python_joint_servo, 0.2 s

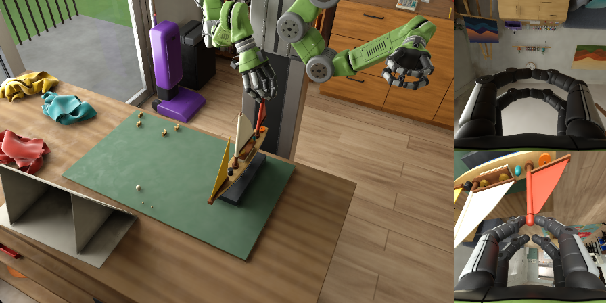R joints -40 -39 81 89 156 121 20, 351 129 284, 20 56 -81, -96 26 -6, 11, tips 19 -13 148, 18 14 148, -18 9 147, -18 -9 147. L joints 88 -32 65 100 121 -111 -101, 341 482 440, 100 1 -8, -1 100 -1, 0, tips 18 8 130, 18 -5 130, -18 -6 130, -18 6 130. Torso joints 760. Base. Camera 1239 441 935, -65 -32 -69, -46 89 1
right.servo_j([-0.701, -0.686, 1.416, 1.553, 2.720, 2.112, 0.350])
right.gripper.move(0.011)
right.move_thumb(0.019, -0.013, 0.148)
right.move_index(0.018, 0.014, 0.148)
right.move_middle(-0.018, 0.009, 0.147)
right.move_ring(-0.018, -0.009, 0.147)
left.servo_j([1.534, -0.560, 1.131, 1.740, 2.111, -1.941, -1.764])
left.gripper.move(0.000)
left.move_thumb(0.018, 0.008, 0.130)
left.move_index(0.018, -0.005, 0.130)
left.move_middle(-0.018, -0.006, 0.130)
left.move_ring(-0.018, 0.006, 0.130)
torso.move(0.760)
base.move(0.000, 0.000, 0.000)

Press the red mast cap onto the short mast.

right.gripper.move(0.000)
right.move_thumb(0.019, -0.009, 0.146)
right.move_index(0.018, 0.007, 0.145)
right.move_middle(-0.018, 0.006, 0.145)
right.move_ring(-0.018, -0.006, 0.145)
left.move_thumb(0.018, 0.007, 0.129)
left.move_index(0.018, -0.002, 0.129)
left.move_middle(-0.018, -0.004, 0.129)
left.move_ring(-0.018, 0.004, 0.129)
